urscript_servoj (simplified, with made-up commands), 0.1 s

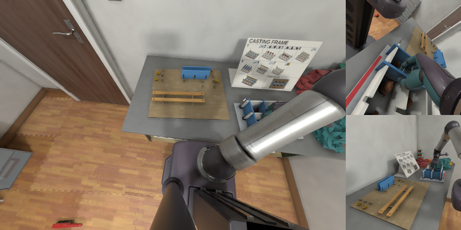R joints 51 46 -8 76 24 95 -161, 350 -334 80, 4 5 -100, -10 99 5, 19, tips 15 30 124, 24 63 125, 6 64 126, -10 40 63, -22 40 57. Torso joints 607. Base. Camera 4 160 672, 44 6 -90, 14 -99 0
servoj([0.8897, 0.8000, -0.1449, 1.3288, 0.4226, 1.6504, -2.8107])
rq_move(206)
set_thumb([0.015, 0.030, 0.124])
set_index([0.024, 0.063, 0.125])
set_middle([0.006, 0.064, 0.126])
set_ring([-0.010, 0.040, 0.063])
set_little([-0.022, 0.040, 0.057])
set_torso([0.607])
set_base([0.000, 0.000, 0.0000])

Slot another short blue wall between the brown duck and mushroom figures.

servoj([0.8886, 0.7655, -0.1439, 1.3153, 0.4225, 1.6932, -2.7865])
set_index([0.024, 0.064, 0.125])
set_middle([0.006, 0.063, 0.126])
set_ring([-0.010, 0.040, 0.065])
set_little([-0.022, 0.040, 0.058])
set_base([0.000, 0.000, 0.0006])
